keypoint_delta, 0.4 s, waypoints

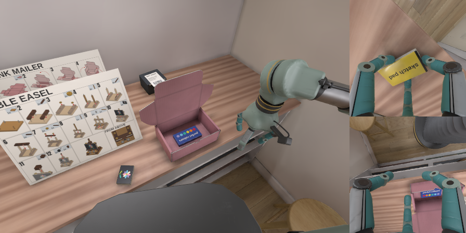R 241 455 304, -1 100 0, -98 -1 20, 70, tips 0 -43 146, 38 22 146, -38 21 146. L -771 611 83, 0 100 0, -99 0 -11, 65, tips 0 42 146, 35 -20 146, -34 -19 146. Base. Head -8 49. Camera 1406, 0 75 66, 100 0 0

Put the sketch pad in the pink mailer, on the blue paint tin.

R500500500505500499496500501t500500500i500500500m500500500 L500482500515499502485499499t500487497i483510495m517509495 B500500500
